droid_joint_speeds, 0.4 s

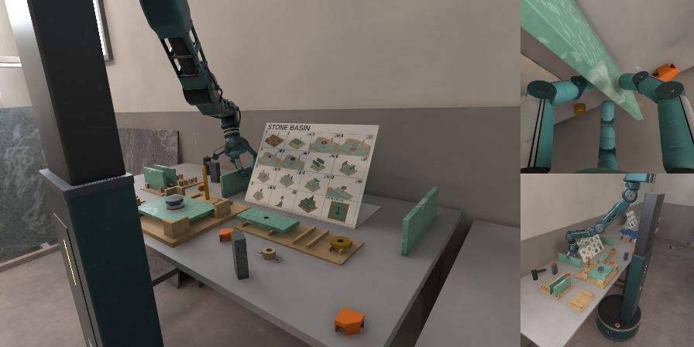R joints -36 33 46 -11 -98 4, 502 247 82, 42 5 -91, 72 59 37, 33, tips 0 -25 152, 21 12 152, -22 13 152. Torso joints 831. Base. Camera -255 -656 383, 65 71 -26, 72 -69 -7

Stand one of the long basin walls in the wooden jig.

[0.00, 0.00, 0.00, 0.00, 0.00, 0.00, 1.00, 0.000, 0.044, -0.022, -0.052, -0.031, -0.033, 0.051, -0.030, -0.034, 0.000, 0.000, 0.000, 0.000]
